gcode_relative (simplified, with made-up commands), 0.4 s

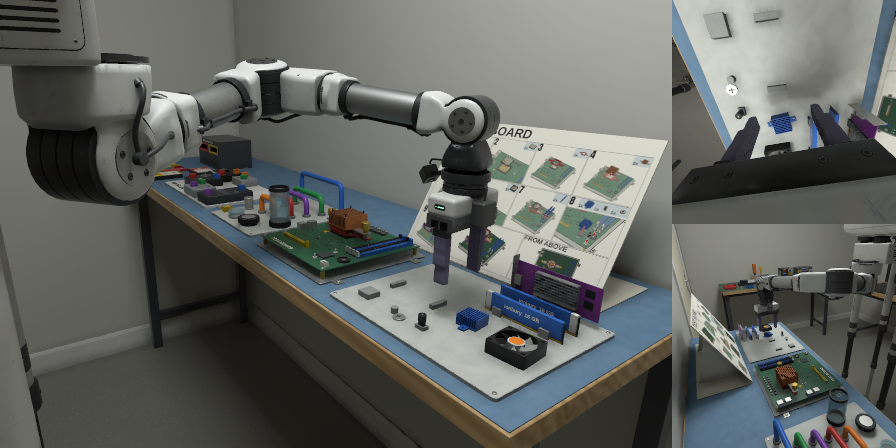R 699 -140 72, 0 0 -100, 99 11 0, 72. Base. Camera 147 -606 353, 55 79 -29, 82 -57 1

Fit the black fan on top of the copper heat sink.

G91 G1 X-18.1 Y-89.9 Z-14.0 A0.0 B0.1 C-1.2 S72.1
